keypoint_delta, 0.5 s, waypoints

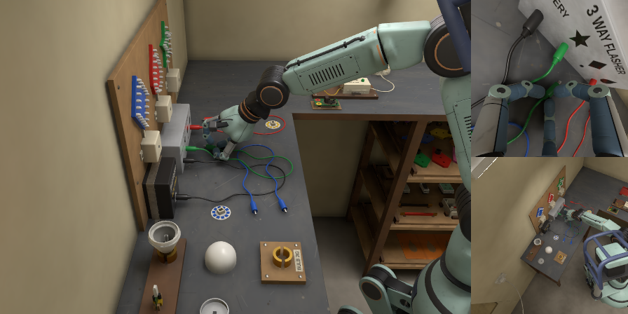R -54 591 824, -56 80 21, -7 -30 95, 16, tips 0 -17 133, 14 8 133, -13 8 133. Base. Camera 1452, 0 60 80, 100 0 0

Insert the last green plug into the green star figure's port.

R500505501499495515501505484t500508500i493496500m508496500
